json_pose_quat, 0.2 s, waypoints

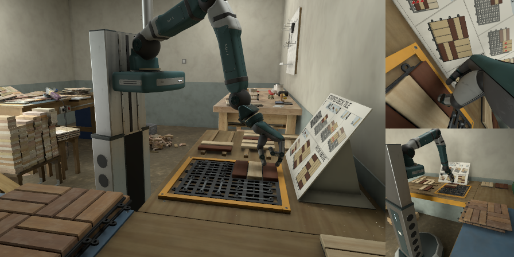R 608 -56 53, 9 -29 -95, 96 28 0, 15, tips 15 25 125, 16 67 125, 6 44 74. Base. Camera 803 -958 366, -47 86 -22, 88 48 0
{"arm": {"position": [0.608, -0.056, 0.053], "rotation": [0.123, 0.592, 0.791, -0.092], "gripper": 0.015, "thumb": [0.015, 0.025, 0.125], "index": [0.016, 0.067, 0.125], "middle": [0.006, 0.044, 0.074]}, "base": [0.000, 0.000, 0.000]}

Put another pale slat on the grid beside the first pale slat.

{"arm": {"position": [0.607, -0.056, 0.054], "rotation": [0.123, 0.592, 0.791, -0.091], "gripper": 0.018, "thumb": [0.015, 0.020, 0.124], "index": [0.015, 0.073, 0.125], "middle": [0.006, 0.043, 0.074]}}
